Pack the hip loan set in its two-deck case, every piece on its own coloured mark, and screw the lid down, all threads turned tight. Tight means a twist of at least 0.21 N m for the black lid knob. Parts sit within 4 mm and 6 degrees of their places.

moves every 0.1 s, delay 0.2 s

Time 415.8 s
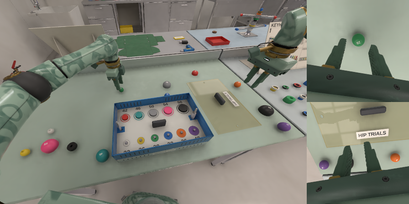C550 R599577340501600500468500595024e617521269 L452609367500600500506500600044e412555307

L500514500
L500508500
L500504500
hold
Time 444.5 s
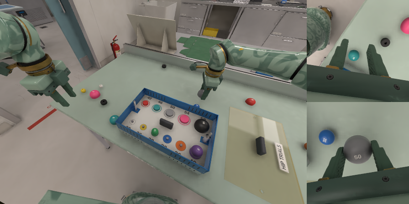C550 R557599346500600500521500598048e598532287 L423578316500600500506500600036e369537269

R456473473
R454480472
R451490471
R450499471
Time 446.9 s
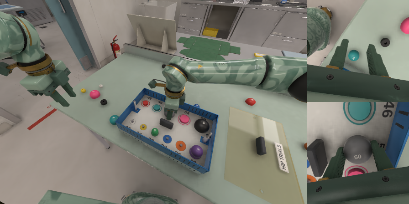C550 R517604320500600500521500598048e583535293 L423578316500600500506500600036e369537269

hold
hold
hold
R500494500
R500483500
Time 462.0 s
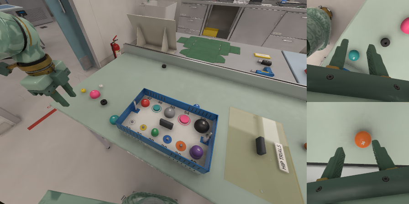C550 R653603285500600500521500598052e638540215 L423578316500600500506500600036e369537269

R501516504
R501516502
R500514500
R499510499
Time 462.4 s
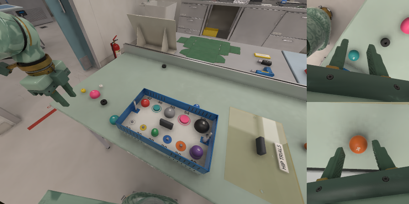C550 R653610287500600500522500598052e638540218 L423578316500600500506500600036e369537269

R500505499
hold
hold
R500500500500499500460
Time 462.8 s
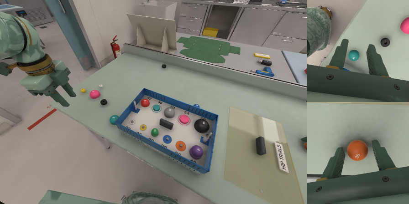C550 R653613287500600500522500598052e638540219 L423578316500600500506500600036e369537269

R500500500500499500460
R500500499500500500462
hold
hold
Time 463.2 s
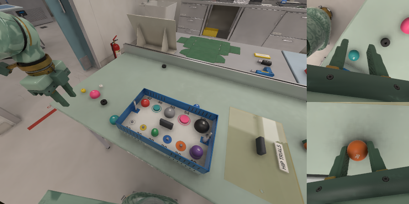C550 R653613287500600500521500598033e638540219 L423578316500600500506500600036e369537269

R492493500
R479483500
R463478500
R449478501
R441480501
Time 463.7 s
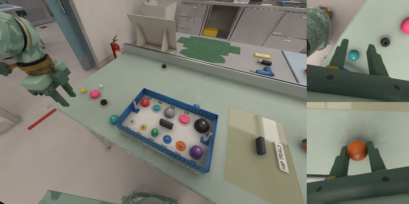C550 R645607287500600500521500598033e638540216 L423578316500600500506500600036e369537269

R438481501
R438482500500500501500
R437482500
R437481502e499487524 Le499500500
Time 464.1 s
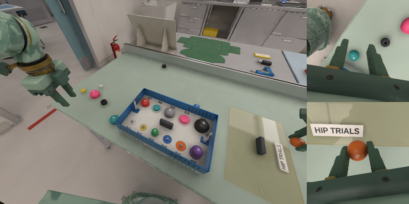C550 R622600287501600500521500598033e638539217 L423578316500600500506500600036e369537269

R437481503500500501500e498483534
R438481505e495480540
R438481506e490479547
R438481508
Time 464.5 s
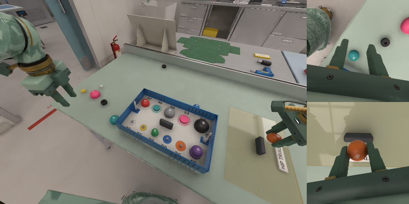C550 R592591288501600500521499598033e637532231 L423578316500600500506500600036e369537269

R438481509
R438482507
R436484504
R435489500
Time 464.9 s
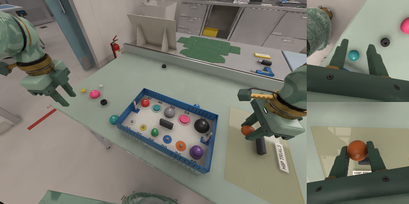C550 R570584290501600500521500598033e628523253 L423577316500600500506500600036e369537269

R435496495
R438508492e455498547
R442522491
R453530492
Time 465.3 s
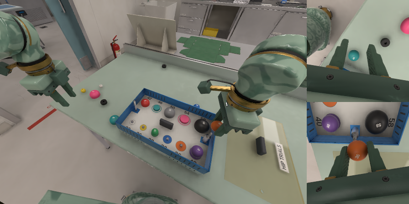C550 R543581289501600500521500598033e610520275 L423578316500600500506500600036e369537269

R467531493
R481522496501500501500
R492509498
hold
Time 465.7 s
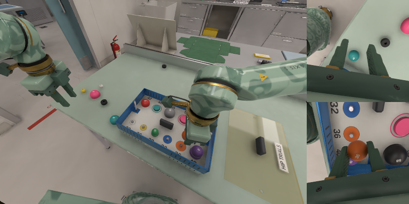C550 R525593286501600500521500598033e596527287 L423578316500600500506500600036e369537269

hold
R500500499
R501501497
R502503495
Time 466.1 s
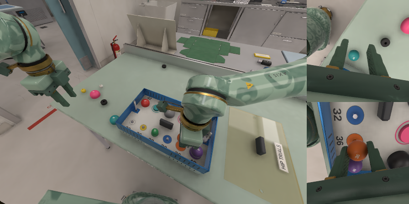C550 R524595286500600500521500598033e596527287 L423578316500600500506500600036e369537269

R502507495499500500500
R501511495
R501513497
R501512499
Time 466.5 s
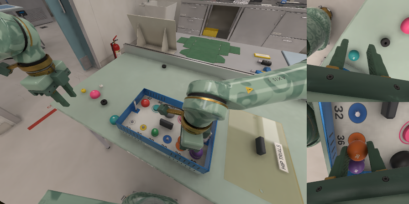C550 R525598284500600499521501598033e596529287 L423578316500600500506500600036e369537269

R500510500
R500509500
R500507499
R500504499
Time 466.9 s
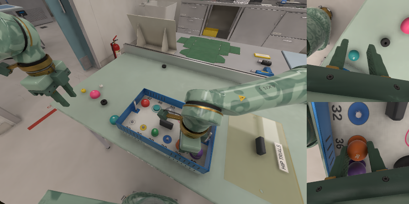C550 R525603284500600499521501598033e596532288 L423578316500600500506500600036e369537269

hold
hold
R500500500
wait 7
R500500500500500500515
hold
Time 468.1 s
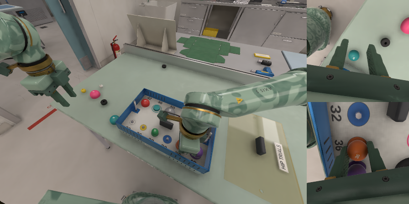C550 R525603284500600499521501598033e596533288 L423578316500600500506500600036e369537269

hold
R500499499
R500496499
R500482500
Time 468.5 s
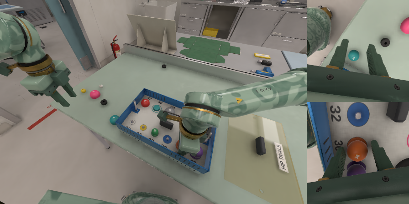C550 R525603284500600499521501598048e596533288 L423578316500600500506500600036e369537269

R503470505
R512469519
R521474534
R526483544
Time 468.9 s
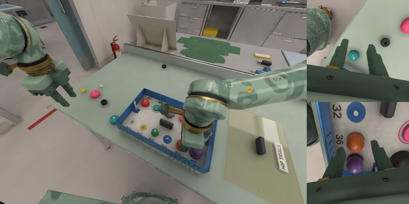C550 R528592290500600499521501598048e599526285 L423578316500600500506500600036e369537269

R529490549
R530495550501500500500
R530497550
R530499550
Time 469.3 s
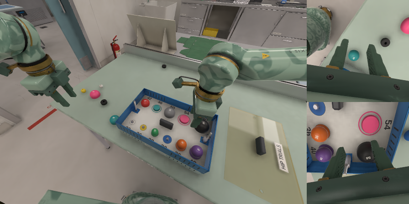C550 R539588308499600499521501598048e605523280 L423578316500600500506500600036e369537269

R529505549501500499500
R525521541
R519534531
R512537519
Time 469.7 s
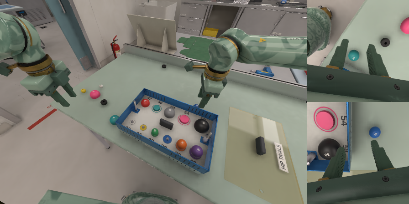C550 R550591329499600499521501598048e605525281 L423578316500600500506500600036e369537269

R506532510
R502518503501500499500
R500506500
hold
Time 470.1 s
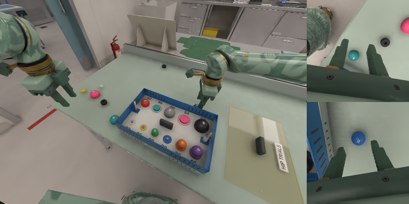C550 R554604334500600500521500598048e603532283 L423578316500600500506500600036e369537269

hold
hold
R500502499
R498512500
R497521501
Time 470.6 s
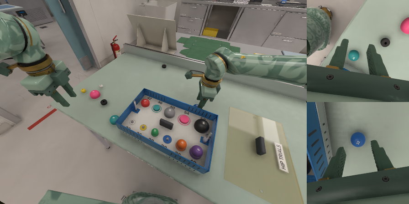C550 R553604334500600500521500598048e603532284 L423578316500600500506500600036e369537269

R498521501
R500516500
R500510499
R500506499
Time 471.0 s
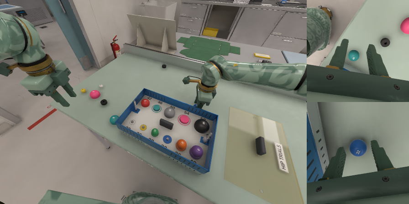C550 R553612335500600500521500598048e601537285 L423578316500600500506500600036e369537269

R500502500
hold
hold
R500499500500499500460
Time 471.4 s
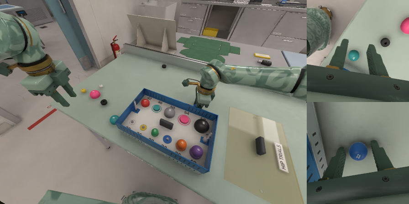C550 R553614335500600500521500598048e601538285 L423578316500600500506500600036e369537269

R500499500500499500460
R500499499500500500460
R500499499500501500490
R500497499500500500490
R498483498500500500490
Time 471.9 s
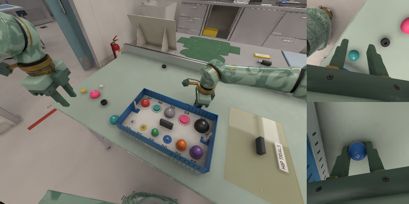C550 R553614335500600500521500598030e601538285 L423578316500600500506500600036e369537269

R496466496
R492452492
R488447487
R479455477
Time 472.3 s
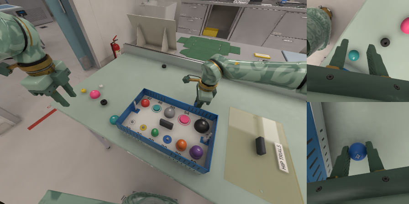C550 R552604334500600500521500598030e602531284 L423578316500600500506500600036e369537269

R469469467
R462485460
R458496456
R457502454
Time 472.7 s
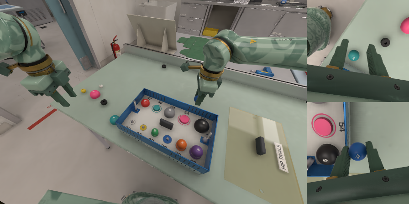C550 R539587320501600500521499598030e601522283 L423578316500600500506500600036e369537269

R457504454
R457506455500500501500
R459508456
R469515466
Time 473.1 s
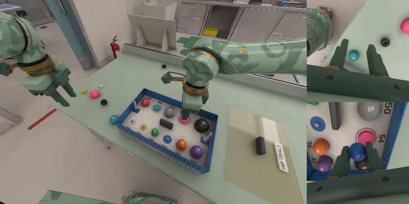C550 R524588303501600500521499598030e592523288 L423578316500600500506500600036e369537269

R481521479
R491515490
hold
R499500499
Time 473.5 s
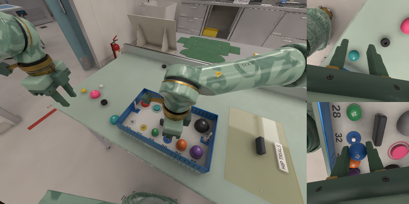C550 R513595291501600500521500598030e584528292 L423578316500600500506500600036e369537269

hold
hold
hold
R502506498
R502512498499500500500
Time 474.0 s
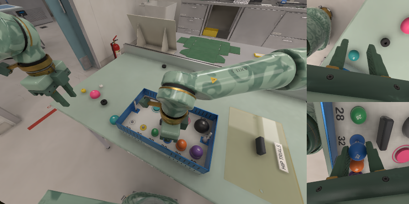C550 R512596290500600500521500598030e584528292 L423578316500600500506500600036e369537269

R502514498
R501513499
R500511499
R500508500
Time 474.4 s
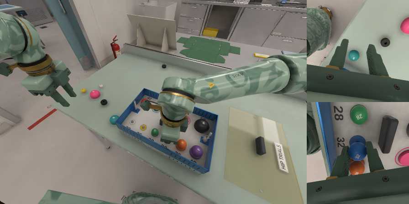C550 R513600290500600499521501598030e584532293 L423578316500600500506500600036e369537269

R500506500
R500504499
R500502499
hold
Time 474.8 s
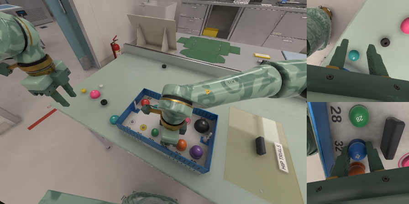C550 R513604290500600500521500598030e584533293 L423578316500600500506500600036e369537269

hold
R500500500500500500500
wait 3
R500500499500500500510 L498500513500499500534
R500497499 L496502527500498500500
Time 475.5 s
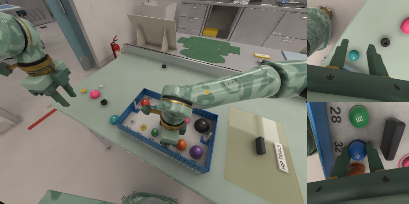C550 R513604290500600500521500598030e583533293 L423578316500600500506500600037e369537269

R501483500 L495511539500497500500
R505468503 L494522546500497500500
R519464510 L493528548500496500500
R535467519 L493531548501496500500
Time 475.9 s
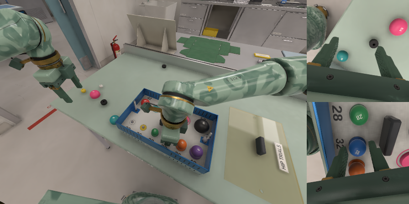C550 R515595291500600500521500598040e585529292 L420585334500600499501501600070e374540277

R548476526 L494533548501496500500
R553485528 L494533545501497500500
R555490529 L495530535501498500500
R556490530 L497525523502498500500
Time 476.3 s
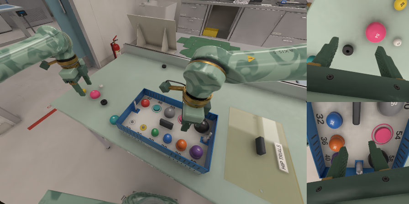C550 R532586301500600500521500598040e602522282 L417597352500600499497502600070e383547289

R556490529 L499514511
R556490530 L499505503
R556490530
R556491530
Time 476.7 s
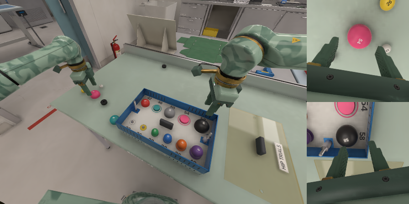C550 R556582314500600500521500598040e614520271 L417604358501600500495500600070e387550292

R556491530
R556491530
R557491530
R555492529
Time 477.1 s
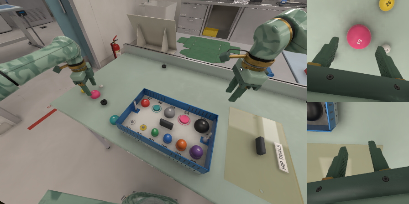C550 R579578328499600500521501598040e618519266 L416604358500600500495500600070e386550292

R545497525
R532503518
R517503509
R505502503
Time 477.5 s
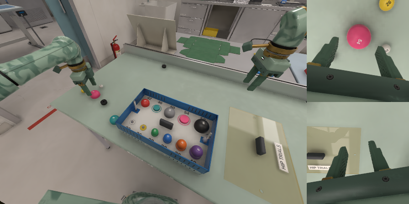C550 R599577339499600500521501598040e617519268 L416604358500600500495500600070e386550291

hold
hold
hold
R500499499
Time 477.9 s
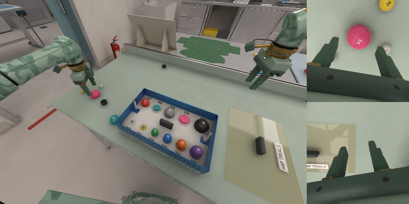C550 R600577339500600500521500598040e617520269 L416604358500600500495500600070e386550291

hold
R499499499
hold
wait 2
L500513501
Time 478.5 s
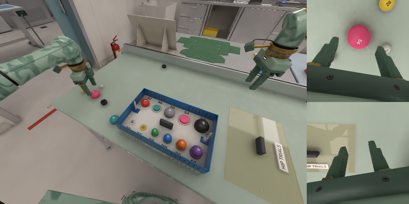C550 R600577339500600500521500598040e617520269 L416604358500600500495500600070e386550291

L499526502500500501500
L499526501
L499518500
L500510499
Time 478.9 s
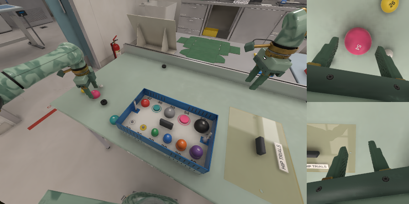C550 R600577339500600500521500598040e617520268 L416613358500600500495500600070e388554292

L500505499500500500500
hold
L500500500
hold
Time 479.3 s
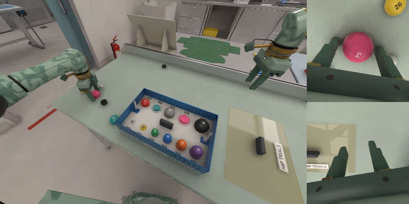C550 R600577339500600500521500598040e617520269 L416616358500600500495500600070e388555292

hold
L500499499500500500460
L500499499500500500460
L500499500500500500460
L500500500500500500490
L501497499500500500490
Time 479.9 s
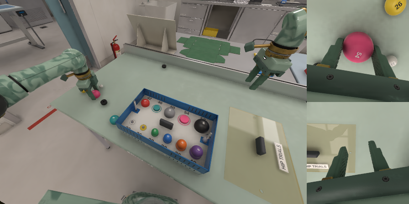C550 R600577339500600500521500598040e617520269 L416616358500600500495500600053e388555292

L508486495500499500490
L518473492
L533468486500498500500
L546470481500497500500
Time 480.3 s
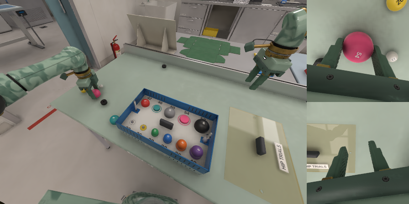C550 R600577339500600500521500598040e617520269 L420610357499600500494500600053e388553292

L552472479499497500500
L554474478499497499500
L554474478499497499500
R500499499 L554474478499496500500
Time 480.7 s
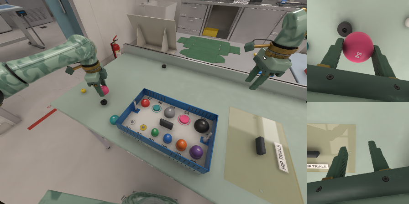C550 R600577339500600500521500598040e617520269 L441598349500600500490500599053e391547296

L554474478500496500500
L554475478500497499500
L555480477499497499500
L556486477499496500500
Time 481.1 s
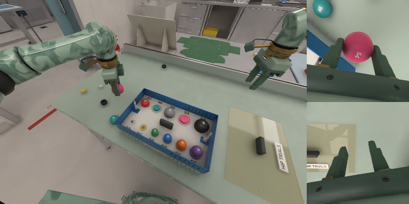C550 R600577339500600500521500598040e617520269 L467586339500600500484500599053e402540304

L557493477500496500500
L557498477500497499500
L557503477500497499500
L558507477500496499500
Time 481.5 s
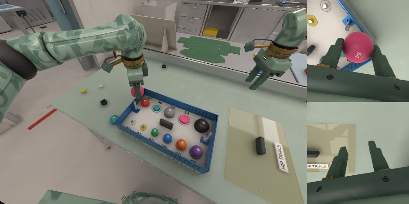C550 R600577339500600500521500598040e617520269 L489584330499600500479500598053e420534311

L558509476500496499500
L557510476500497499500
L556513478500497499500
L554517479500497499500
